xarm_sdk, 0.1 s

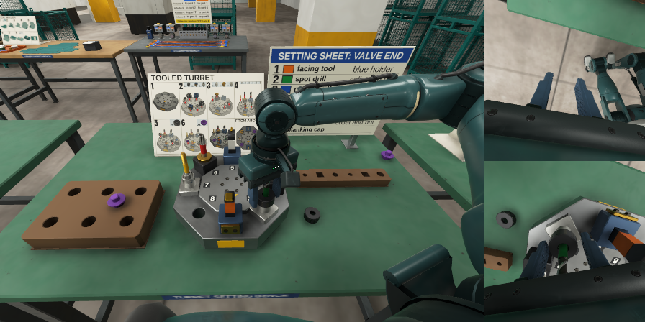R 373 -194 142, 0 0 -100, -14 99 0, 52. L 353 367 215, 0 1 -100, -35 -94 0, 36. Base. Head -22 40. Camera 108 -31 505, 71 -28 -64, -37 -93 0
right.set_servo_cartesian([373.3, -194.2, 141.8, 180.0, -0.3, -172.2])
right.set_gripper_position(400)
left.set_servo_cartesian([353.2, 367.2, 215.1, -179.8, 0.3, -20.4])
left.set_gripper_position(278)
base.move(0.0, 0.0, 0.0)
head.move(-21.9, 40.1)

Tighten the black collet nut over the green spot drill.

right.set_servo_cartesian([372.7, -195.4, 141.9, 179.6, 0.1, -146.7])
left.set_servo_cartesian([353.2, 367.3, 215.1, -179.8, 0.3, -20.4])
base.move(-0.1, -0.1, 0.0)
